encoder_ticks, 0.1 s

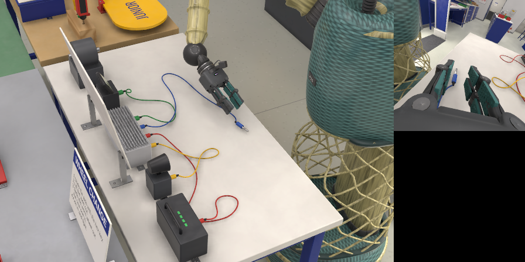R joints 121 43 40 127 2 -39 67, 480 -14 77, -41 79 -45, 89 46 1, 35. Torso joints 575. Camera 966 1433 1313, -18 -72 -67, -97 23 2
3429,2543,2500,3493,2072,1604,2806,35,575

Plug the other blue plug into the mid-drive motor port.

3417,2543,2505,3493,2074,1605,2794,35,575
